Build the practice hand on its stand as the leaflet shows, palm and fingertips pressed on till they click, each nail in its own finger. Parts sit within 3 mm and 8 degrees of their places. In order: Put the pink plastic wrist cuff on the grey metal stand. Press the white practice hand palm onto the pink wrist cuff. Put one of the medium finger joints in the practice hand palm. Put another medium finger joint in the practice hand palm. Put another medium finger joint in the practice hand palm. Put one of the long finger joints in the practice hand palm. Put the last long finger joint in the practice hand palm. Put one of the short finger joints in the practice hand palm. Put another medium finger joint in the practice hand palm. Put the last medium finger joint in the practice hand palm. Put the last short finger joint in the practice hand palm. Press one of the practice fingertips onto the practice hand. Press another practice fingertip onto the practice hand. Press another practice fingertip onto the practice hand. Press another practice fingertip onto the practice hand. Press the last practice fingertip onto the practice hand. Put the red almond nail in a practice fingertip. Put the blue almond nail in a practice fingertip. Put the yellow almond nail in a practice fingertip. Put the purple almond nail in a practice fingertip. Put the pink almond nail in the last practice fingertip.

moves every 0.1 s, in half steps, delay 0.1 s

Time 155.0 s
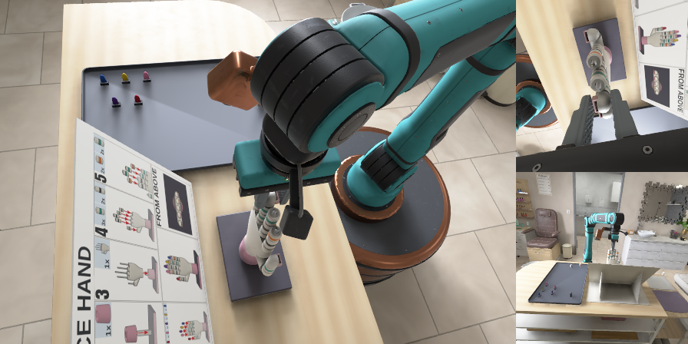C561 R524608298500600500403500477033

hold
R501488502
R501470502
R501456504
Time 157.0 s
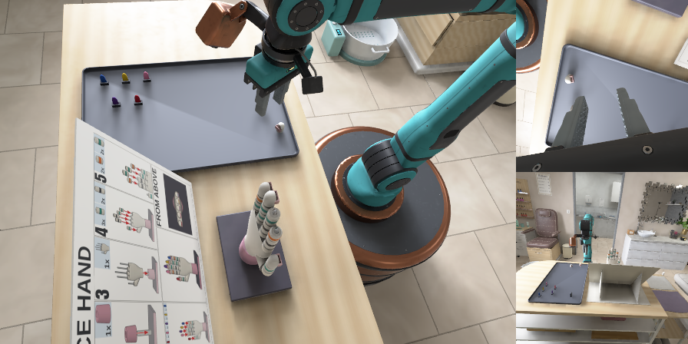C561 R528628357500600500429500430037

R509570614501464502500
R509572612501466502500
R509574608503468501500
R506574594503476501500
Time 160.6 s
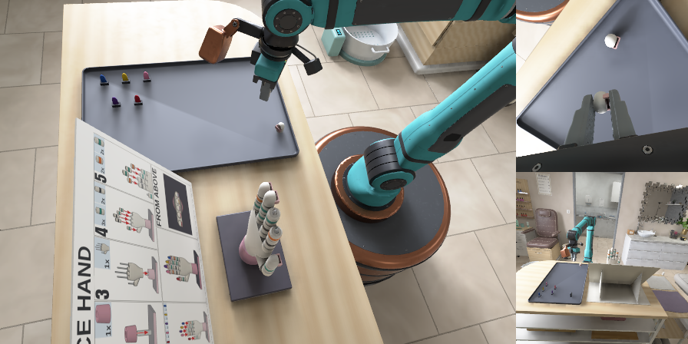C561 R530648381499600501470501405019

R513406394497416499500
R514410390497414499500
R513416388497414499500
R512420384497414499500
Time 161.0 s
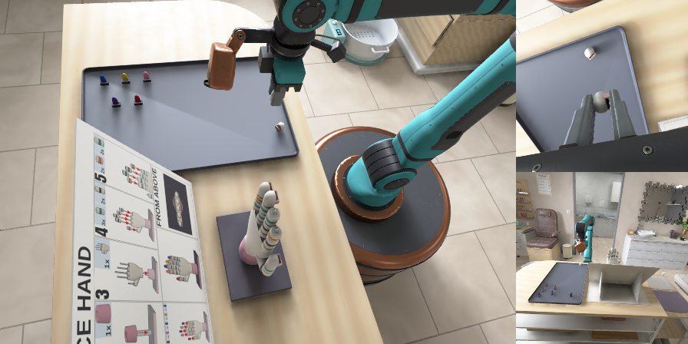C561 R532631363500600501519501402019

R511422382498416501500
R510422381498416501500
R510424381497414499500
R508426379499414498500
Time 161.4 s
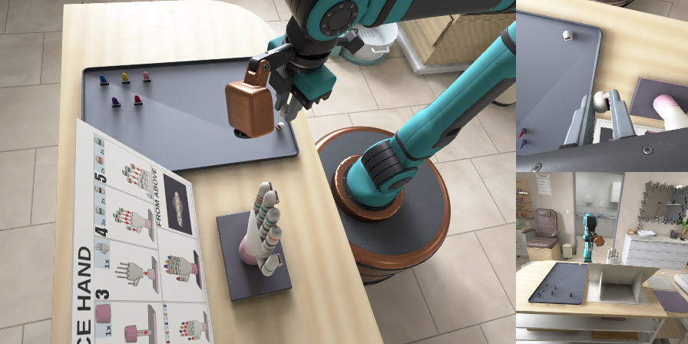C561 R534618343499600501564501423019

R506428380499414498500
R502430377499416498500
R496434377497416499500
R490440378497416499500
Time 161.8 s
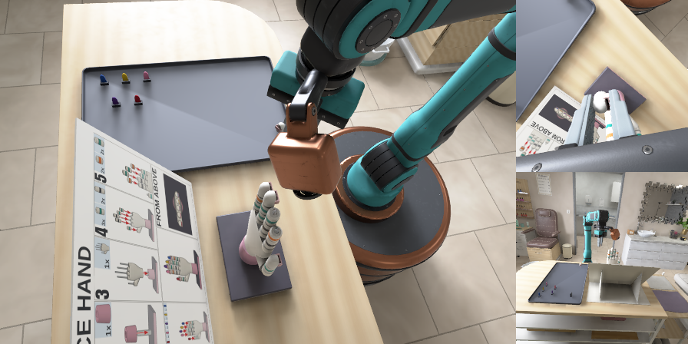C561 R535604320499600501595501470019

R477454384499424498500
R466470395499436498500
R458490411499454498500
R457504426498470501500
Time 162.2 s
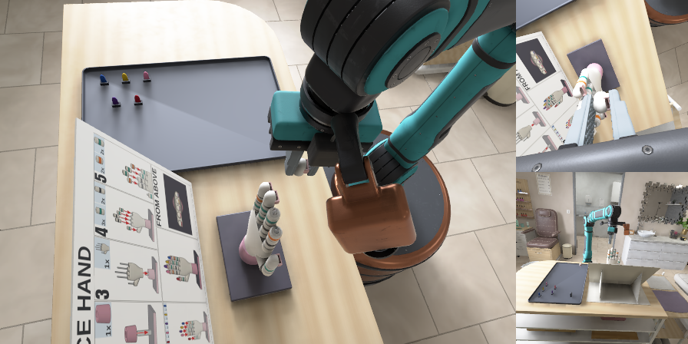C561 R532597303500600500600500509019

R469516452
R482520475
R495514491
hold
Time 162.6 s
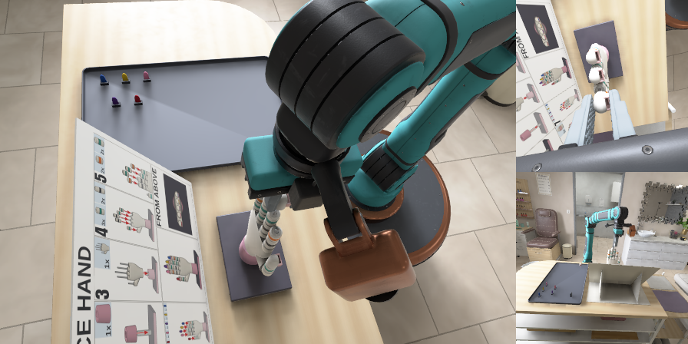C561 R526599293500600500598500522019

hold
R501498502
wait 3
R501498504
R500498506
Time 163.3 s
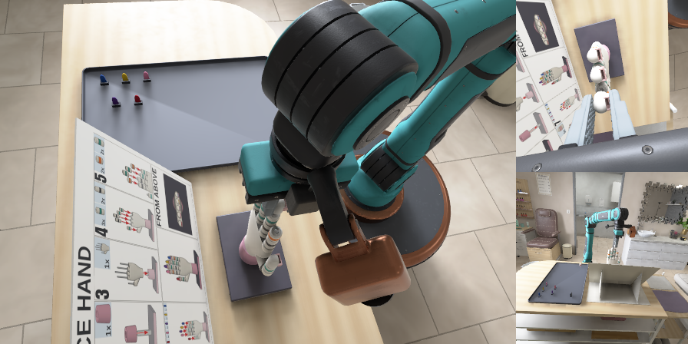C561 R525600292500600500598500522019

hold
hold
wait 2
R503504501
R503512501
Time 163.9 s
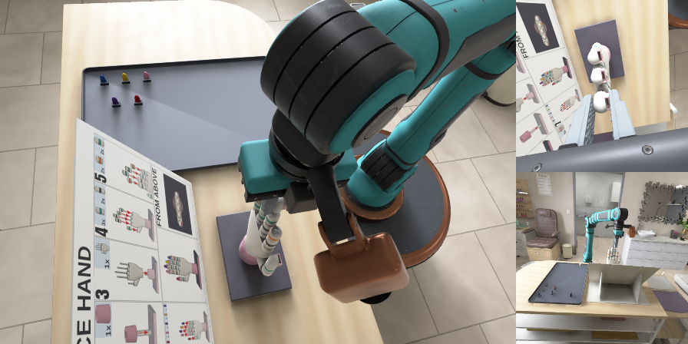C561 R525600293500600500598500522019

R503520501
R503522501
R503524501499500498500
R501524502
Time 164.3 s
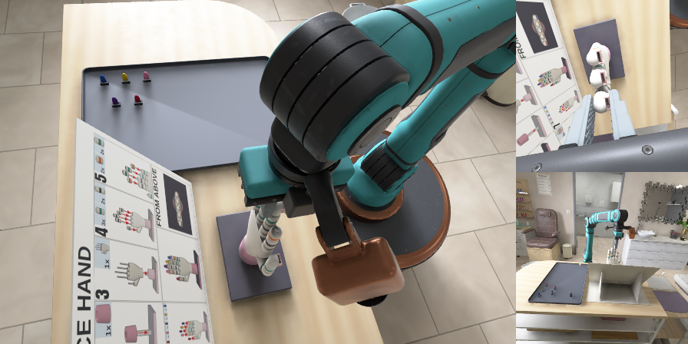C561 R525603293500600500598501522019

R501522502
hold
R501504502
R501496502
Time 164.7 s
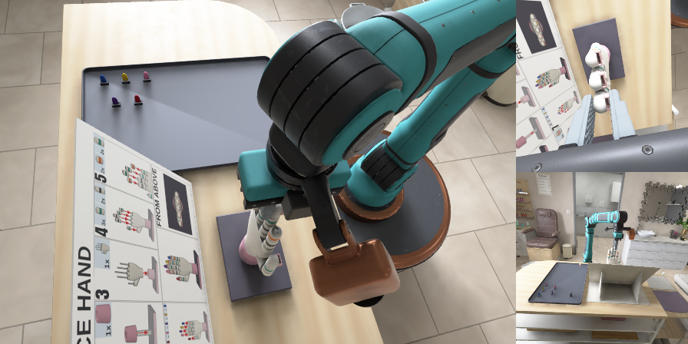C561 R525605293500600499598500522019

R501494502
hold
hold
R503498503
hold
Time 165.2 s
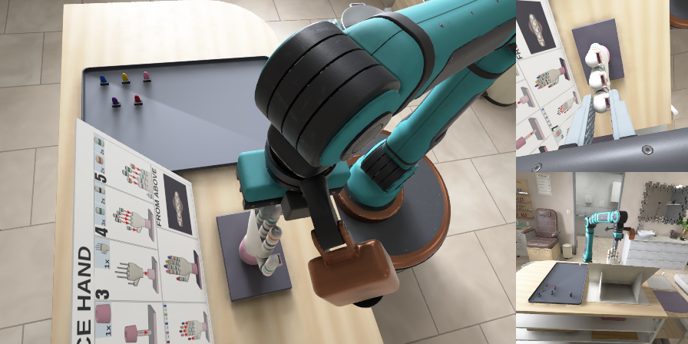C561 R525604293501600500598499522019

hold
hold
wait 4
R501498502500500500510
hold
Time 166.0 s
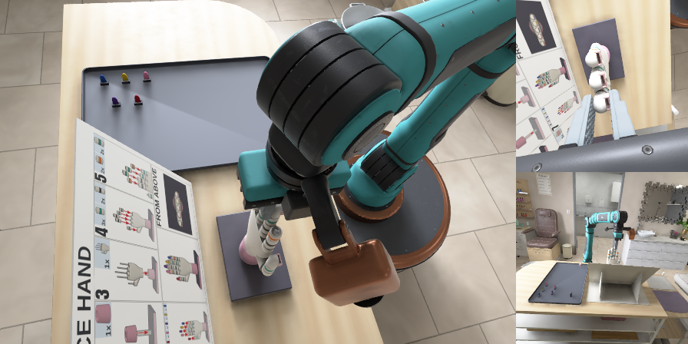C561 R525604293500600499598500522020

hold
hold
R503496503
R502484506
R502462510
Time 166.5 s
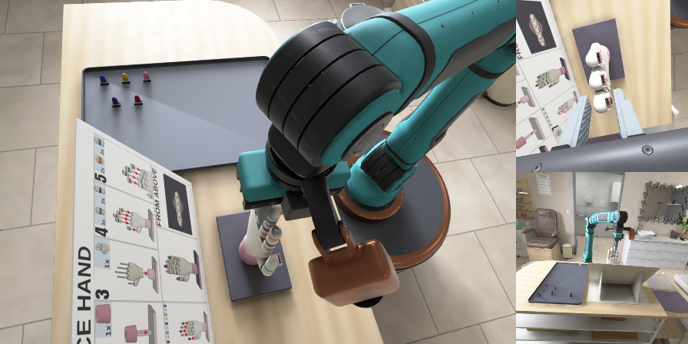C561 R525604293500600499598500522029

R496454529
R492462557
R487494589
R484524611500498500495
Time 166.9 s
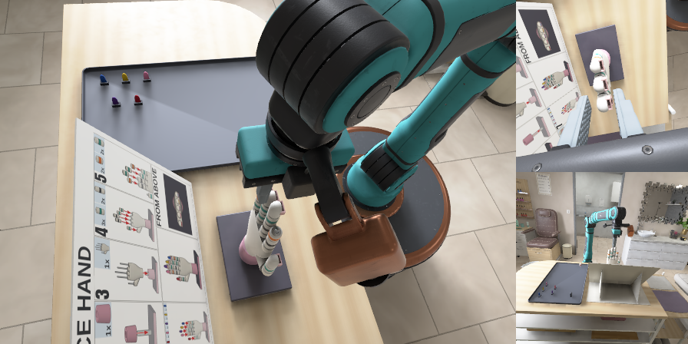C561 R524598298500600499597500522029

R484550622497494499500
R487566623494488496500
R494574620492482495500
R502578617489478494500
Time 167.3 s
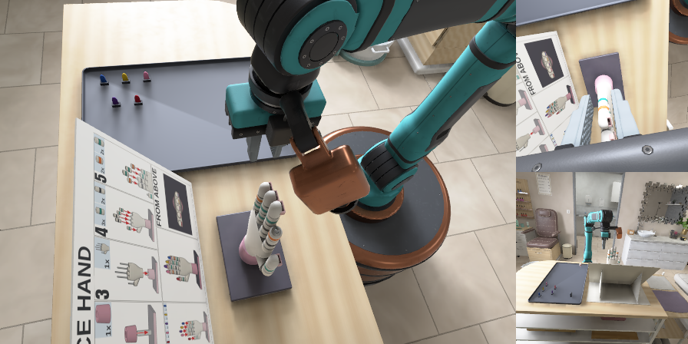C561 R521607318502600497596499527024

R514576616489476494500
R523576616489476494500
R535576613490476495500
R544578610488478496500
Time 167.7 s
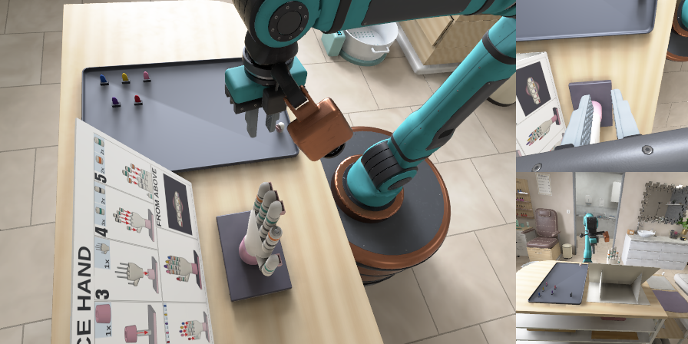C561 R523621338507599490592497540024

R553578606487478494500
R560576601487478494500
R562578596487478494500
R561582592488478496500
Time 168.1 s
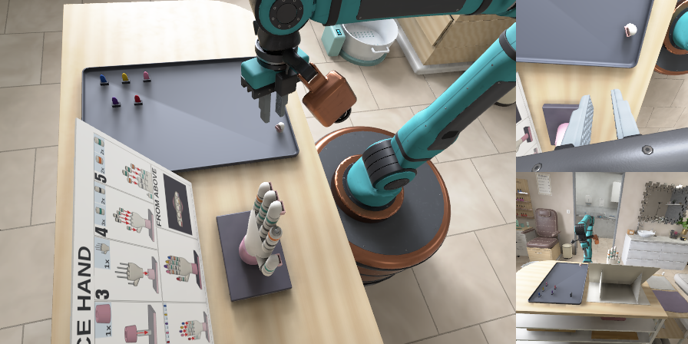C561 R532634356512598484585498552024

R554584580490482497500
R542580565495486498500
R529568542
R516552524
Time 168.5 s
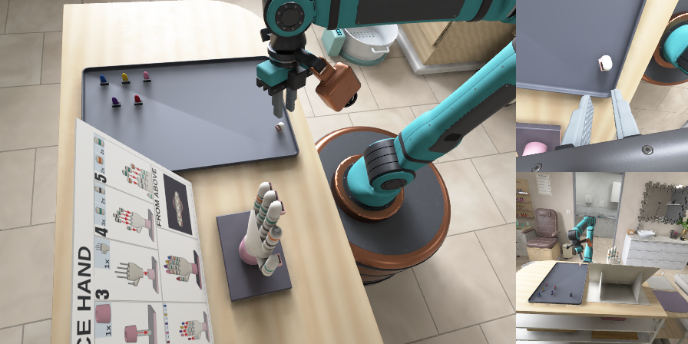C561 R540649369515597479579501561024

R508534510
hold
hold
hold
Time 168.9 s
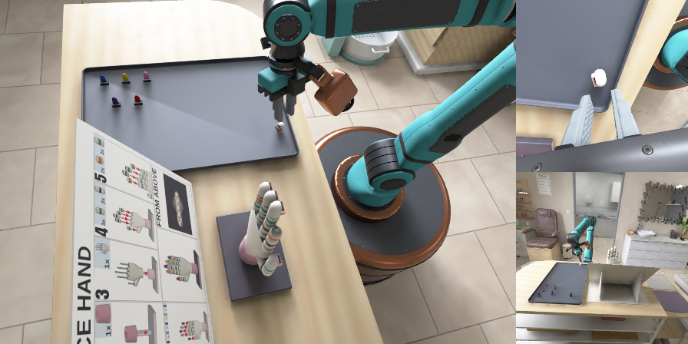C561 R541655371516597480579500561024

R502498499
hold
hold
R503498497
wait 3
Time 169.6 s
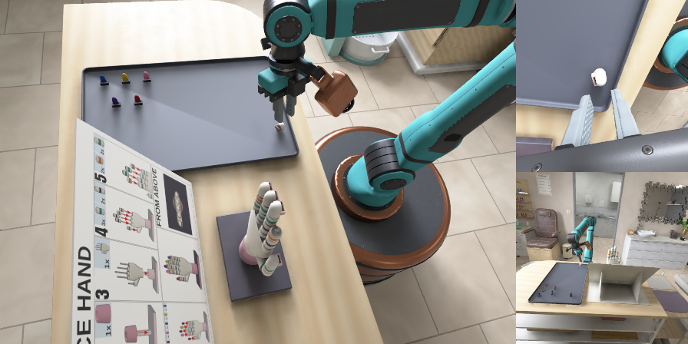C561 R541655370516597480579500561024

R501502502
R501512502
R500524500
R502532499
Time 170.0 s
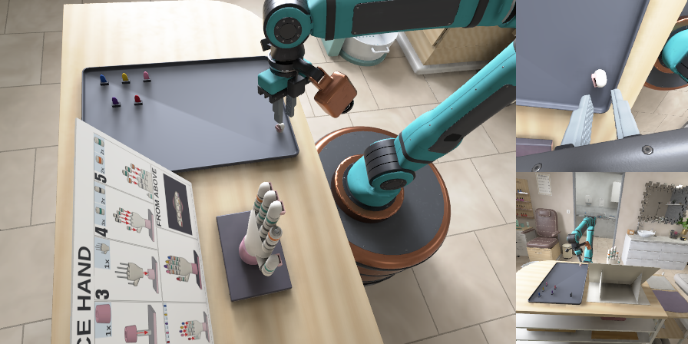C561 R541657371516597480579500561024

R502534499
R503536501
R503534501
R502528499
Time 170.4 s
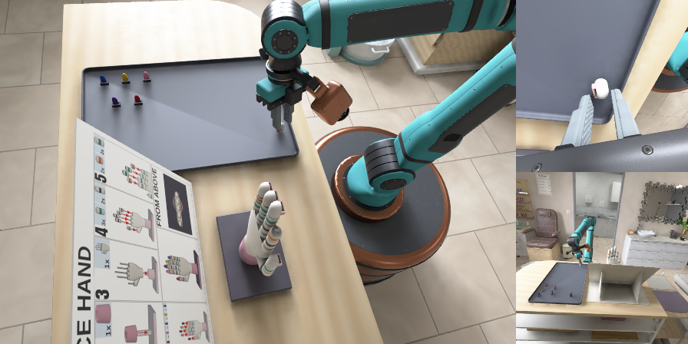C561 R541662371516597480579500561024

R502520499
hold
hold
hold
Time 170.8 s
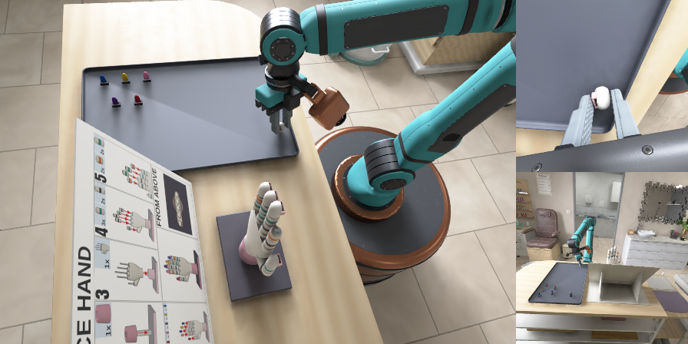C561 R541666370516597480579500561024

R503498501498502501486
hold
hold
hold
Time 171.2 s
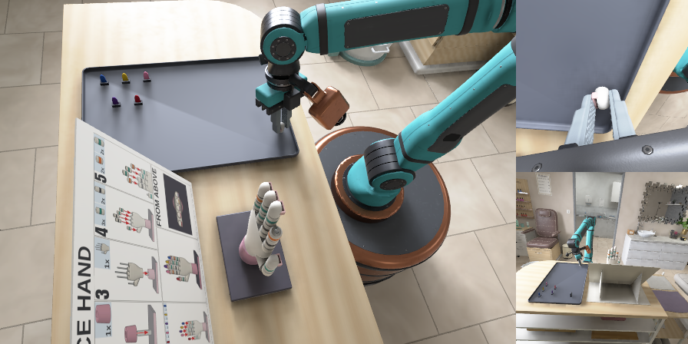C561 R541666371516596479579500561019

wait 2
R502496499
R502478499
R501454497502502499500
R502422489506512498500
R505402474509526496500
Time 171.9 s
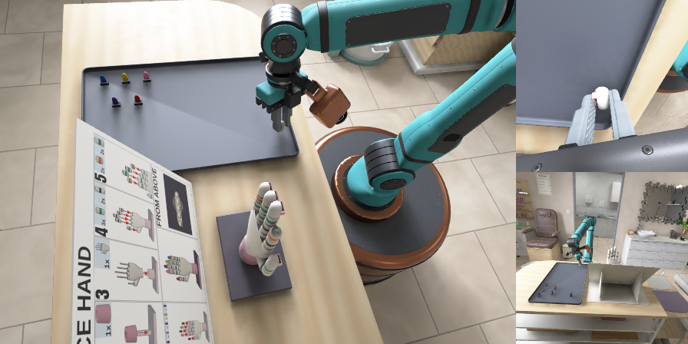C561 R541663370516597479580500561019

R508396459515548494500
R509404445519566493500
R509416439521580492500
R511426434521584492500
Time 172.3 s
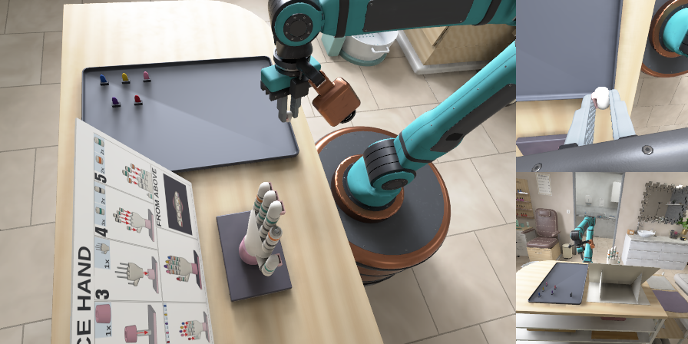C561 R542647365514598483592494540019

R512430431519586495500
R513434427519586495500
R512436425518586497500
R511438423518588497500
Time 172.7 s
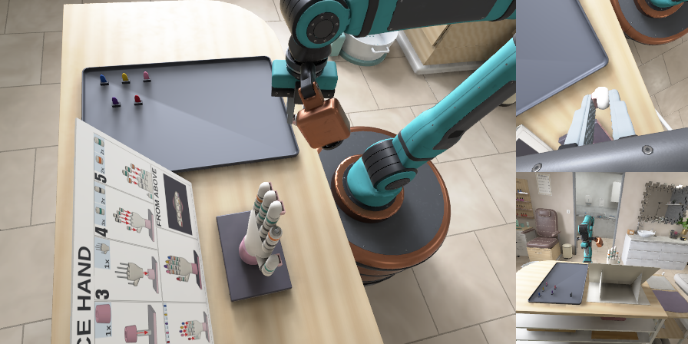C561 R544633351511599491598488483019

R511438423517588500500
R513440422518588502500
R513442422516586502500
R512444420517586504500
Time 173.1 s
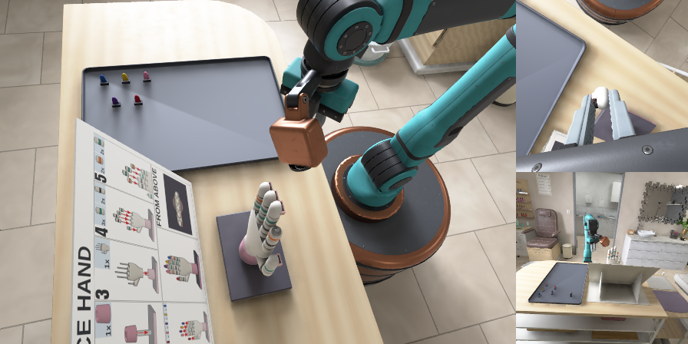C561 R545624340508600496580491440019

R512444420515586505500
R512444418515588507500
R510446419514588508500
R508446420514588510500
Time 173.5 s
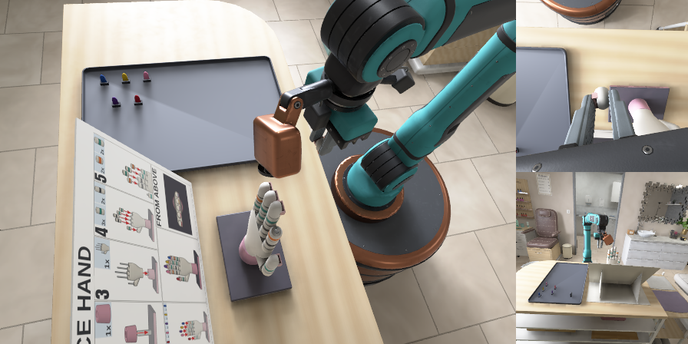C561 R547615326504600503540501408019

R508446420512586510500
R505446419513586512500
R503446418511588513500
R497446418512588515500
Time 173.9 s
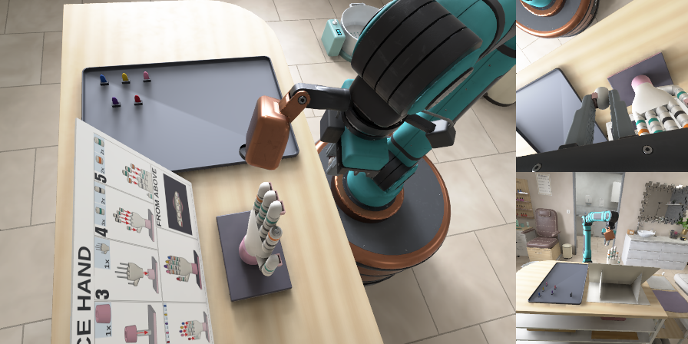C561 R549604310501599510482510402019

R491446420511588517500
R483448421511586517500
R466456427510586520500
R448466436510586520500
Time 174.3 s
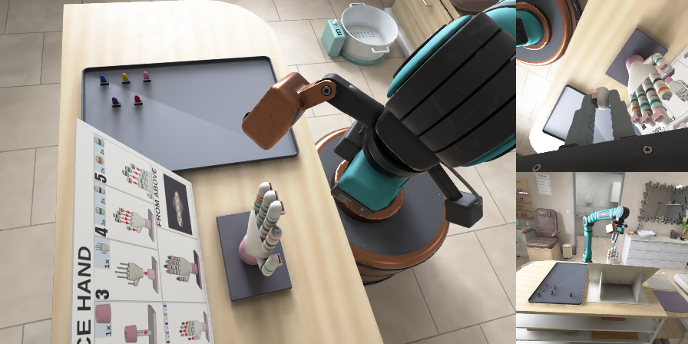C561 R547596298498599516440511421019

R425486456508584521500
R411506474508578521500
R413530490506560517500
R430546497505540513500
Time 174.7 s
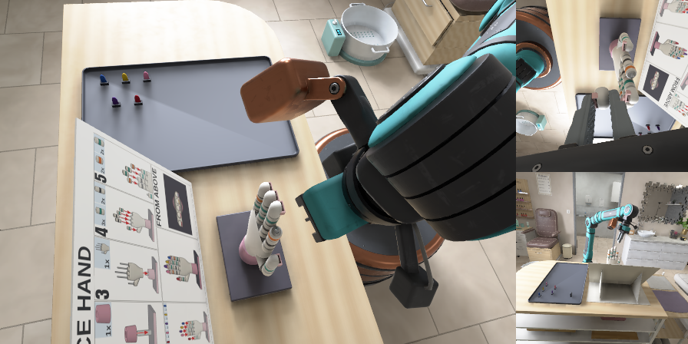C561 R534594288495597523406504465019

R458548501503520507500
R481540501
R496522501
hold
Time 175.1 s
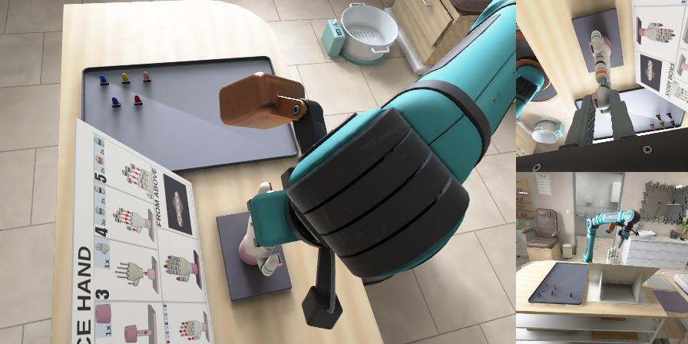C561 R527601287495597526403501478019

hold
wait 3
R500498504
R500496506
hold
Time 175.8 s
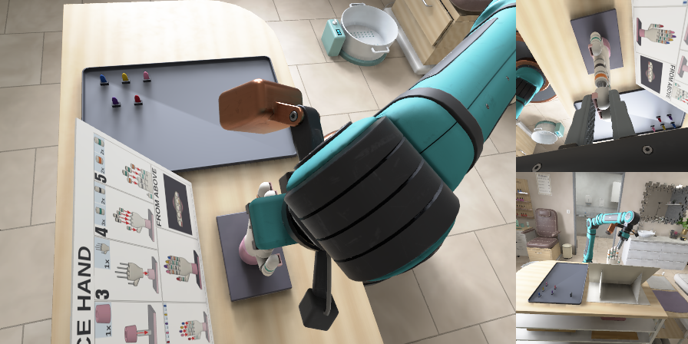C561 R527602287494597525403500477019

hold
hold
hold
R501504504
R501512504498498501500
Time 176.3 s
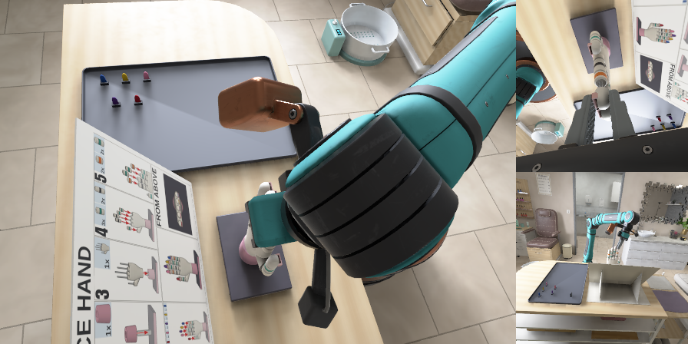C561 R526602288494597525403500477019

R501518504
R503522503
R503522503500498500500
R501524504
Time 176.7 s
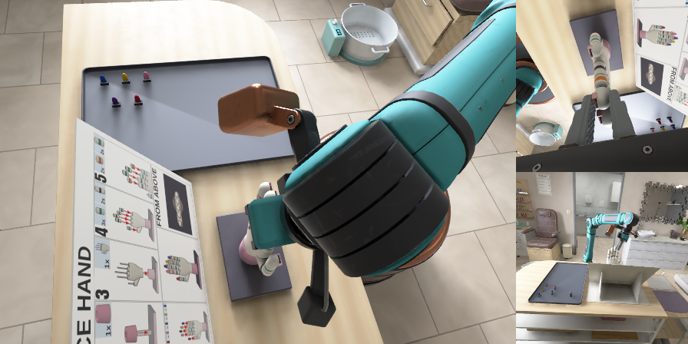C561 R527605288494597525403500476019

R501522504
R501514504
R501504504
R501496504
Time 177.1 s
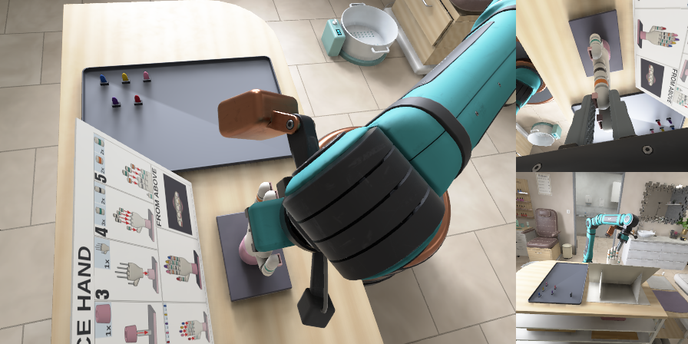C561 R527606288493597525403500476019

R501494504
hold
hold
R501494504500500500510
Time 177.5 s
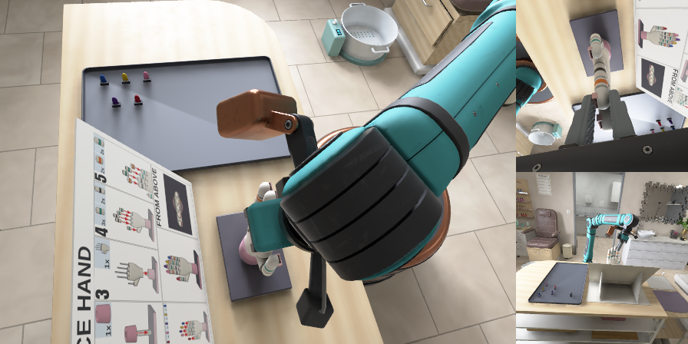C561 R526606288494597525403500476019

hold
hold
hold
R503494501
R501476504
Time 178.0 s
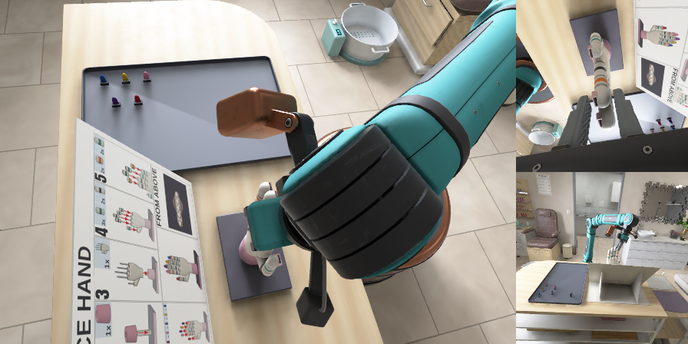C561 R526606288494597525403500476029

R502456510
R497434531498496501500
R494426556497490499500
R485442589497478499500
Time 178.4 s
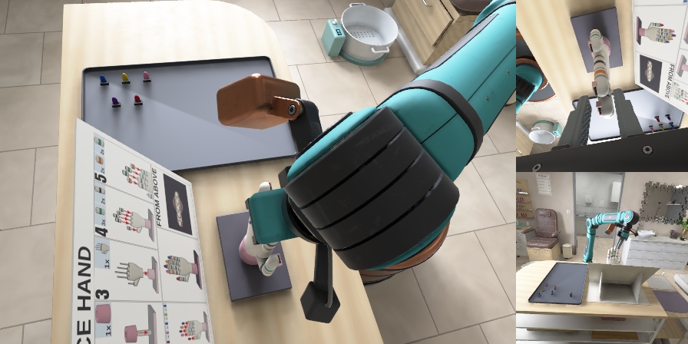C561 R526600289494597525403500475029

R476472610497466497490
R463504617495458498500
R451526613495456498500
R440540606495454498500
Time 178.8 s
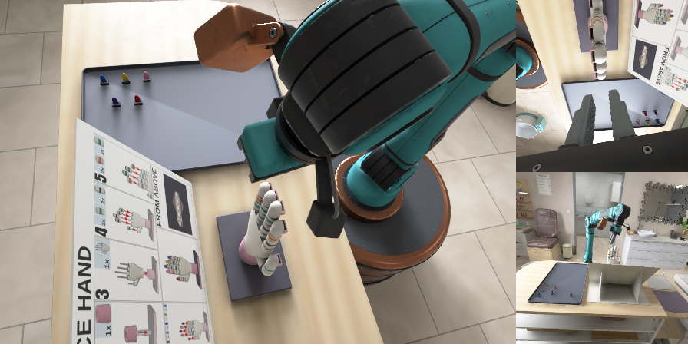C561 R522594305492597521409501459019

R433550600495454498500
R430552597496454500500
R429554594498454501500
R426556592498452501500
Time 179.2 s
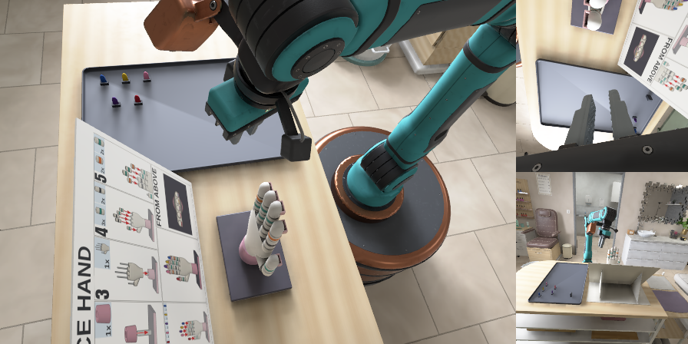C561 R509603324488598515425501434019

R425558591498452501500
R425560589497452503500
R424560587497454503500
R423560585498454505500
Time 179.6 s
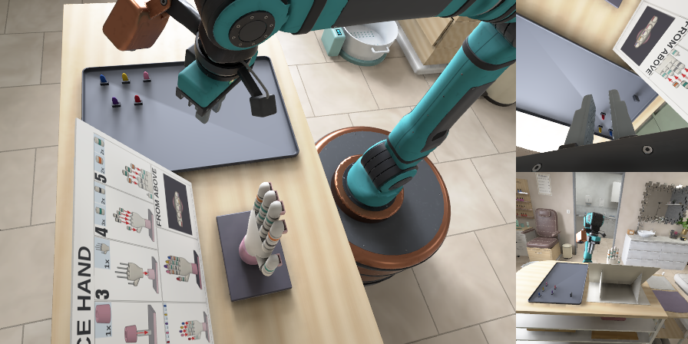C561 R498612338486598510444500417019

R421562586500454504500
R421562586500452504500
R423562585500452504500
R422562583500452506500
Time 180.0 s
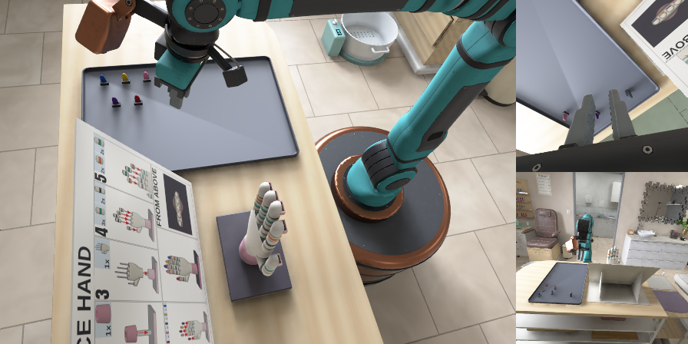C561 R485622352482598505469499405019

R424564582501454508500
R424566582501454508500
R426568582501456508500
R426572582503458507500
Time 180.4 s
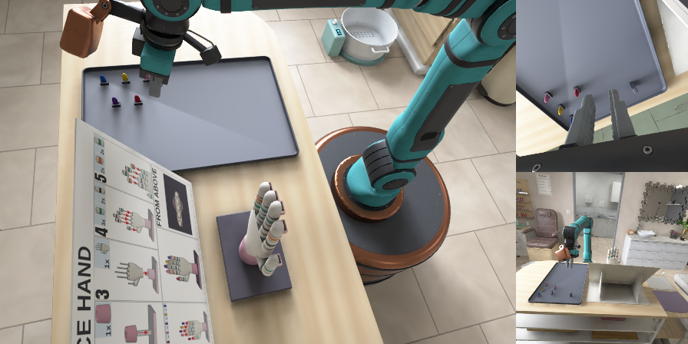C561 R470635368478597498500498400019

R431572578503464507500
R440570568502474506500
R454566554501484504500
R472554534
